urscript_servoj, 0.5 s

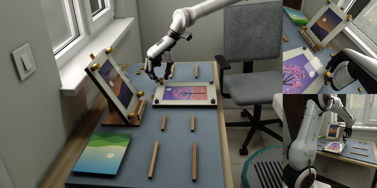R joints 17 20 93 16 45 -59, 710 -110 73, -2 -2 -100, 97 23 -2, 26, tips 21 43 176, 34 90 178, 9 90 178, -14 57 94, -30 55 85. Torso joints 327. Base. Camera 647 1109 632, 12 -88 -47, -99 -8 -10
servoj([0.2902, 0.3453, 1.6157, 0.2733, 0.7799, -1.0275])
rq_move(207)
set_thumb([0.021, 0.043, 0.176])
set_index([0.034, 0.090, 0.178])
set_middle([0.009, 0.090, 0.178])
set_ring([-0.014, 0.057, 0.094])
set_little([-0.030, 0.055, 0.085])
set_torso([0.327])
set_base([0.000, 0.000, 0.0000])

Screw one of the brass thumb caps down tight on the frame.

servoj([0.3680, 0.5840, 1.2639, 0.2542, 1.4189, -1.9501])
rq_move(206)
set_ring([-0.014, 0.056, 0.093])
